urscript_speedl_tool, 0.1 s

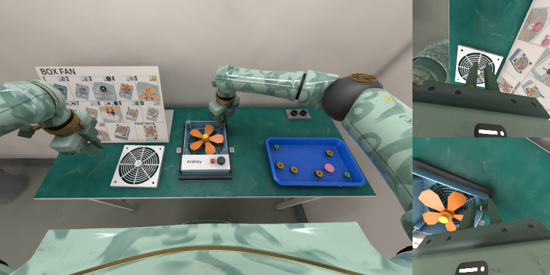R 67 494 388, 0 100 0, 81 0 58, 28. L -347 422 217, 0 100 -1, -1 1 100, 16. Base. Camera 563, 0 85 53, 100 0 0

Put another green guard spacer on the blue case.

speedl(in_tool([-0.006, -0.003, -0.021, 0.00, 0.00, 0.00]), a=5) # right
rq_move(191) # right
speedl(in_tool([0.000, 0.000, 0.000, 0.00, 0.00, 0.00]), a=5) # left
rq_move(219) # left
set_base([0.000, 0.000, 0.00])
